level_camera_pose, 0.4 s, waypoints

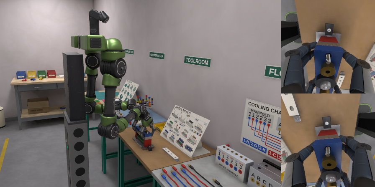R 66 714 1544, 0 100 0, -91 0 -42, 51, tips 0 -35 145, 12 34 147, -12 34 147. L 5 716 1675, 0 100 0, 91 0 42, 51, tips 0 35 145, 12 -34 147, -12 -34 147. Base. Camera 1660, 0 24 97, 100 -2 0
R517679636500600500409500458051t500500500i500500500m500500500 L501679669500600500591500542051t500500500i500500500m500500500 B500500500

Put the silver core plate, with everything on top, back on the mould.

R517679636499600500409500458064t500493500i500507500m500508500 L501679669500600500591500542064t500508500i500493500m500492500
